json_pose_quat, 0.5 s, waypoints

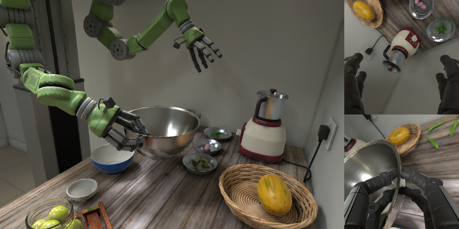R 509 -180 186, 76 39 -53, 16 -89 -43, 0, tips 18 -11 146, 18 1 143, -18 7 146, -18 -7 146. L 554 228 371, 61 4 -79, -56 73 -39, 126, tips 18 74 147, 18 -74 147, -18 -74 147, -18 74 147. Camera 816 -614 457, -41 84 -34, 89 45 4
{"right": {"position": [0.509, -0.180, 0.186], "rotation": [0.237, -0.873, 0.025, -0.426], "gripper": 0.000, "thumb": [0.018, -0.011, 0.146], "index": [0.018, 0.001, 0.143], "middle": [-0.018, 0.007, 0.146], "ring": [-0.018, -0.007, 0.146]}, "left": {"position": [0.554, 0.228, 0.371], "rotation": [0.307, -0.354, 0.878, -0.101], "gripper": 0.126, "thumb": [0.018, 0.074, 0.147], "index": [0.018, -0.074, 0.147], "middle": [-0.018, -0.074, 0.147], "ring": [-0.018, 0.074, 0.147]}}

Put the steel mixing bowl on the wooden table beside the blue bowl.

{"right": {"position": [0.504, -0.171, 0.186], "rotation": [0.249, -0.871, 0.019, -0.424], "thumb": [0.019, 0.013, 0.132], "index": [0.017, -0.024, 0.126], "middle": [-0.019, -0.028, 0.123], "ring": [-0.019, 0.027, 0.122]}, "left": {"position": [0.554, 0.228, 0.372]}}
